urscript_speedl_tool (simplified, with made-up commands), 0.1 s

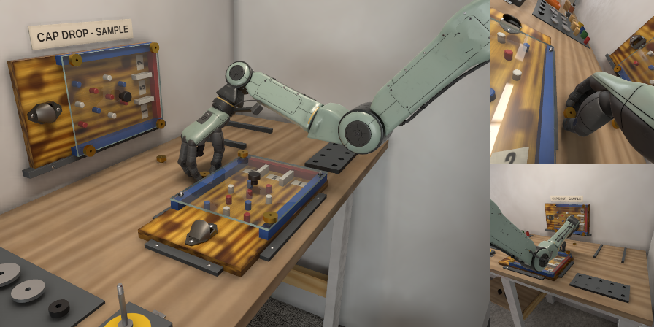R -106 436 981, 0 100 0, -87 0 -49, 25, tips 19 34 149, 31 78 150, 8 78 150, -14 49 79. Base. Camera 455, 0 39 92, 100 0 0

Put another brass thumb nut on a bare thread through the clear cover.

speedl(in_tool([0.005, -0.008, 0.012, 0.00, 0.00, 0.00]), a=5)
rq_move(216)
set_thumb([0.001, 0.017, 0.000])
set_index([0.000, -0.015, 0.001])
set_middle([0.000, -0.015, 0.000])
set_ring([0.000, 0.000, 0.000])
set_base([0.000, 0.000, 0.00])
